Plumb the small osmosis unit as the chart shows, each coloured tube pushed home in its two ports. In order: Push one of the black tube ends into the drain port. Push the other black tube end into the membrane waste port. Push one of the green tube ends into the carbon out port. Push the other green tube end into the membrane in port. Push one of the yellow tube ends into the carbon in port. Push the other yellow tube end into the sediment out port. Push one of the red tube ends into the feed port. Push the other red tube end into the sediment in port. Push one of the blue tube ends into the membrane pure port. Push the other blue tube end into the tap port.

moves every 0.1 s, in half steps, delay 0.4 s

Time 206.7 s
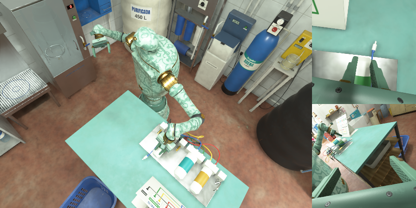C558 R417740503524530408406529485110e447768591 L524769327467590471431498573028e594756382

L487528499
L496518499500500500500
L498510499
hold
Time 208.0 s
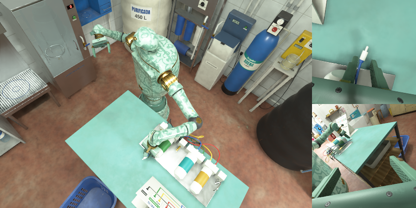C558 R417740503524530408406529485110e447768591 L510787326482596479425500567028e585743368

L500510500
L500506500
L500504500
L500504500
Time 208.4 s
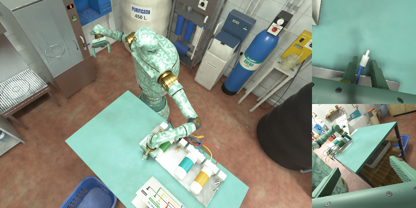C558 R417740503524530408406529485110e447768591 L509791324482596479425500567028e583744368

L502504501
hold
L500500500
hold
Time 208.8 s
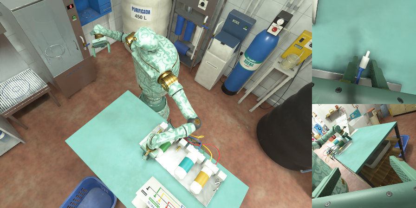C558 R417740503524530408406529485110e447768591 L509794324481596480425499567028e583745368

L500498500500500500472
hold
hold
hold
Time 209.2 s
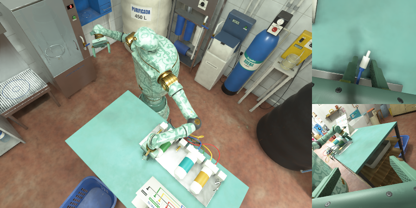C558 R417740503524530408406529485110e447768591 L509794324481596480425499567028e583745368

hold
hold
L500492500
L500480500
L502462501
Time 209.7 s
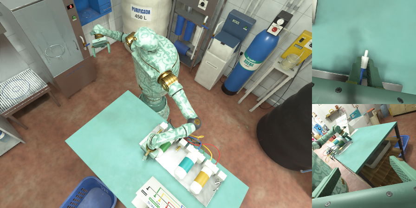C558 R417740503524530408406529485110e447768591 L509794324481596480425499567014e583745368

L507444502498500500500
L519424504495500503500
L532410507491500504500
L552412512487500507500
L569422514483502508500
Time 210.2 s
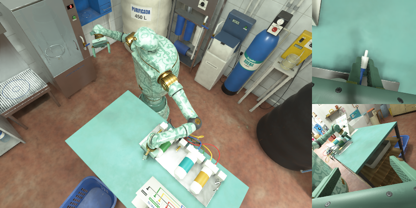C558 R417740503524530408406529485110e447768591 L509790324481596479425499566014e584743368

L585438519483500506500
L594452523485500506500e550534564
L600464521485500506500e555524573
L604470522484500504500e554518580
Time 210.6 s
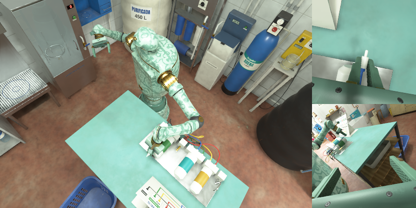C558 R417740503524530408406530485110e447768591 L516772325477593473425501567014e589745372

L606476522486500503500
L606482520488500503500
L607486518488500501500
L609490517487500499500
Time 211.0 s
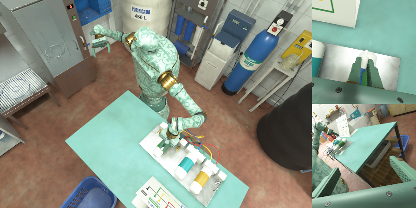C558 R417740503524530408406530485110e447768591 L533761329471588463426504567014e599754386

L610492515489500498500
L611494510491500498500
L611498506493500496500e512502551
L612500504493500496500e510496541
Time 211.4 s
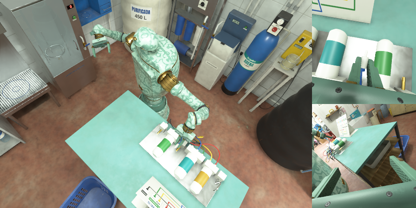C558 R417740503524530408406529485110e446768591 L559756334469582453426510566014e607759404

L611504500494500493500e511492536
L613508498496500491500e513482528
L613512491497498488500e512478518
L612516486499496488500e511476504
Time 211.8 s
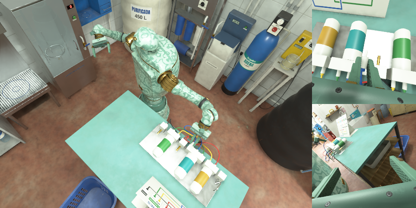C558 R417740503524530408406529485110e446768591 L583755336469579447426515566014e611760417

L610522478501496485500
L606528469504496483500
L599536458506494480500
L591544449507492478500
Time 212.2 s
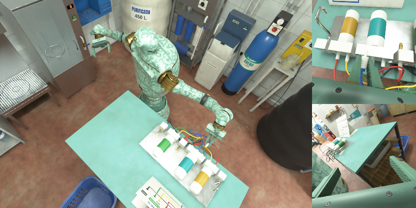C558 R417740503524530408406529485110e447768591 L607756336473579445428522565014e614757423

L573554437511490477500e490482434
L553562428513490476500
L526568428512492481500
L507568437509494486500
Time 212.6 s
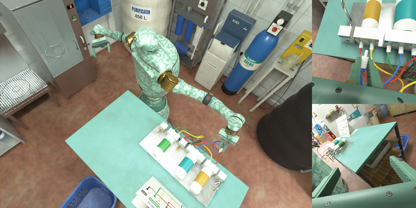C558 R417740503524530408406529485110e447768591 L630762329484583446429528564014e616749419

L495560454504496491500
L491550471503496495500
L492534485
L497520495
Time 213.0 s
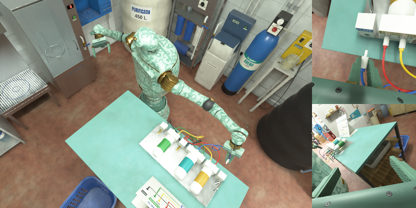C558 R417740503524530408406529485110e447768591 L642775315499588453429533563014e613746404

L500510498
hold
hold
hold
